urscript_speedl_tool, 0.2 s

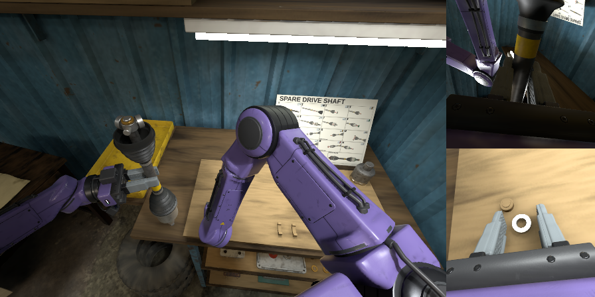R -6 681 394, 7 62 78, 100 0 -10, 46. L -184 424 319, 97 -1 25, -25 0 97, 25. Base. Head -23 45. Camera 714, 0 71 71, 100 0 0

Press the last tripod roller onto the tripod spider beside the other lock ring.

speedl(in_tool([0.001, -0.001, 0.004, 0.00, 0.00, 0.00]), a=5) # right
rq_move(131) # right
speedl(in_tool([0.000, 0.000, 0.000, 0.00, 0.00, 0.00]), a=5) # left
rq_move(216) # left
set_base([0.000, 0.000, 0.00])
set_head([0.00, 0.00])
